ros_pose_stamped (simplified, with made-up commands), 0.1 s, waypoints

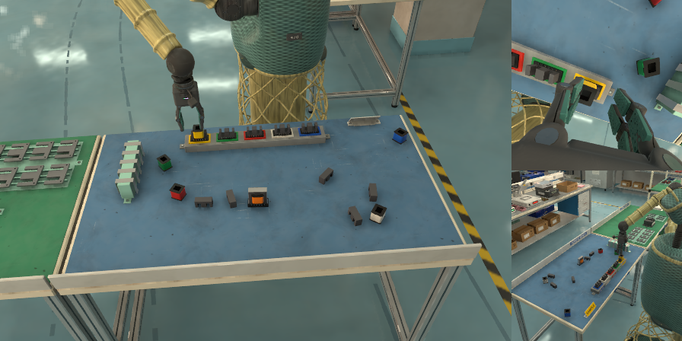R 489 -424 123, 1 0 -100, -1 -100 0, 54. Base. Camera 1687 -350 1027, -71 8 -70, 15 99 -4
pose: {position: {x: 0.4886, y: -0.4241, z: 0.1225}, orientation: {x: -1.000, y: 0.004, z: -0.004, w: 0.000}}
gripper: {position: 0.0543}
base: {forward: 0.0000, left: 0.0000, turn_left: 0.000}

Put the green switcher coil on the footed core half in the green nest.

pose: {position: {x: 0.5004, y: -0.4418, z: 0.1247}, orientation: {x: -0.999, y: -0.035, z: -0.003, w: -0.004}}
